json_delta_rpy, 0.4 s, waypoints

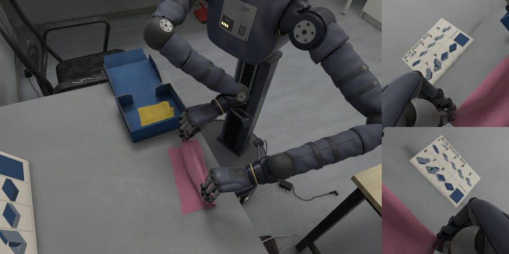R 421 83 870, 44 -24 -86, 85 -20 49, 0, tips 14 38 125, 19 52 126, 4 51 127, -12 47 121, -28 49 109. L 518 264 869, 44 -25 -86, -63 60 -49, 0, tips 16 -41 125, 24 -51 126, 4 -49 125, -12 -47 122, -28 -49 109. Base. Camera 861 469 1633, -49 -41 -77, -69 72 6

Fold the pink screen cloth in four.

{"right": {"position": {"x": -2.5, "y": 1.0, "z": 0.6}, "rotation": {"roll": -0.1, "pitch": 0.1, "yaw": -0.1}, "thumb": {"thumb_x": 3.8, "thumb_y": 26.0, "thumb_z": -10.6}, "index": {"index_x": 0.4, "index_y": -14.3, "index_z": -5.6}, "middle": {"middle_x": 0.8, "middle_y": -8.2, "middle_z": -4.1}, "ring": {"ring_x": 0.2, "ring_y": 0.3, "ring_z": -0.3}}, "left": {"position": {"x": -5.3, "y": 2.8, "z": 0.5}, "rotation": {"roll": 0.0, "pitch": 0.0, "yaw": -0.1}, "thumb": {"thumb_x": 1.5, "thumb_y": -24.1, "thumb_z": -10.2}, "index": {"index_x": -4.0, "index_y": 15.0, "index_z": -5.8}, "middle": {"middle_x": 0.5, "middle_y": 6.2, "middle_z": -3.2}, "ring": {"ring_x": 0.0, "ring_y": 0.1, "ring_z": 0.0}, "little": {"little_x": 0.1, "little_y": 0.0, "little_z": 0.0}}}
